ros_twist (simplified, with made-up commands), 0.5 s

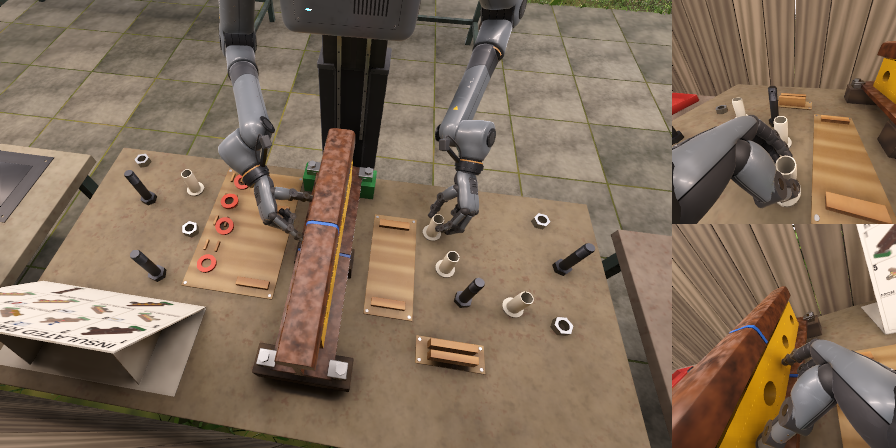R 435 -49 113, 0 87 -50, 99 -7 -11, 67, tips 17 -10 123, 29 103 125, 6 44 75, -13 40 67. L 361 276 60, 29 -48 -83, -86 -51 -1, 27, tips 17 -22 124, 25 -64 125, 6 -67 125, -13 -40 67. Base. Camera 840 87 795, -51 -8 -86, -15 99 0

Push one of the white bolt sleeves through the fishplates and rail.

right_twist: {linear: {x: 0.000, y: 0.001, z: 0.000}, angular: {x: 0.00, y: 0.00, z: 0.00}}
right_gripper: {position: 0.067}
right_thumb: {thumb_x: 0.000, thumb_y: 0.000, thumb_z: 0.000}
right_index: {index_x: 0.000, index_y: 0.000, index_z: 0.000}
right_middle: {middle_x: 0.000, middle_y: 0.000, middle_z: 0.000}
right_ring: {ring_x: 0.000, ring_y: 0.000, ring_z: 0.000}
left_twist: {linear: {x: 0.001, y: 0.000, z: 0.019}, angular: {x: 0.00, y: 0.00, z: 0.00}}
left_gripper: {position: 0.010}
left_thumb: {thumb_x: 0.002, thumb_y: -0.021, thumb_z: -0.004}
left_index: {index_x: 0.000, index_y: 0.004, index_z: -0.001}
left_middle: {middle_x: 0.000, middle_y: 0.010, middle_z: -0.002}
left_ring: {ring_x: 0.000, ring_y: 0.000, ring_z: -0.010}
cmd_vel: {linear: {x: 0.000, y: 0.000}, angular: {z: 0.000}}
